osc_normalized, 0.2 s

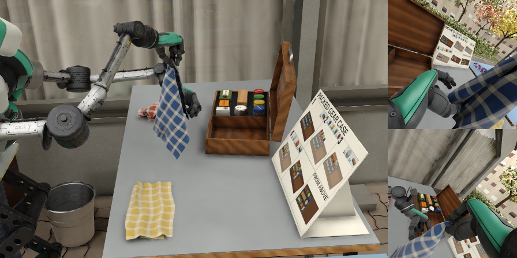R 625 115 1196, 29 25 -92, 70 61 38, 0, tips 16 33 125, 24 47 125, 6 47 126, -10 43 56, -22 42 51. L 647 154 995, -17 -90 -41, -99 15 8, 43, tips 15 -18 124, 24 -76 126, 7 -76 125, -10 -40 66, -21 -39 59. Base. Camera 621 -1340 1702, 4 89 -46, 100 -6 -3

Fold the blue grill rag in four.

[0.000, 0.000, 0.000, 0.000, 0.000, 0.000, 1.00, 0.000, 0.000, 0.000, 0.000, 0.000, 0.000, 0.000, 0.000, 0.000, 0.000, 0.000, 0.000, 0.000, 0.000, 0.000, -0.003, -0.004, -0.011, 0.000, 0.000, 0.000, 0.27, 0.000, -0.008, 0.000, 0.000, 0.028, 0.000, 0.000, 0.022, 0.000, 0.000, 0.000, 0.000, 0.000, 0.000, 0.000, 0.000, 0.000, 0.000]
